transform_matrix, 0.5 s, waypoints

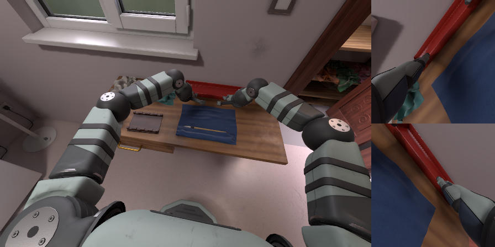R 645 -126 838, -5 0 -100, 100 0 -5, 25, tips 47 87 63, 22 120 82, 4 129 86, -15 122 81. L 639 86 839, -4 1 -100, -100 -1 4, 25, tips 47 -87 62, 23 -121 81, 4 -129 86, -15 -121 82. Base. Head 10 55. Camera 126 12 1411, 56 10 -82, 17 -98 0
right matrix: 0.001 0.999 -0.045 0.645 1.000 -0.001 0.001 -0.126 0.001 -0.045 -0.999 0.838; gripper: 0.025; thumb: 0.047 0.087 0.063; index: 0.022 0.120 0.082; middle: 0.004 0.129 0.086; ring: -0.015 0.122 0.081
left matrix: 0.007 -0.999 -0.039 0.639 -1.000 -0.008 0.010 0.086 -0.010 0.039 -0.999 0.839; gripper: 0.025; thumb: 0.047 -0.087 0.062; index: 0.023 -0.121 0.081; middle: 0.004 -0.129 0.086; ring: -0.015 -0.121 0.082
base: 0.000 0.000 0.000
head: 0.175 0.961

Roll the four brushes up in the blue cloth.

right matrix: 0.001 0.999 -0.045 0.647 1.000 -0.001 0.001 -0.127 0.001 -0.045 -0.999 0.836; gripper: 0.024; thumb: 0.047 0.088 0.063; ring: -0.015 0.122 0.082
left matrix: 0.008 -0.999 -0.039 0.641 -1.000 -0.008 0.010 0.087 -0.011 0.039 -0.999 0.838; thumb: 0.049 -0.086 0.063; index: 0.023 -0.120 0.082; middle: 0.004 -0.128 0.086
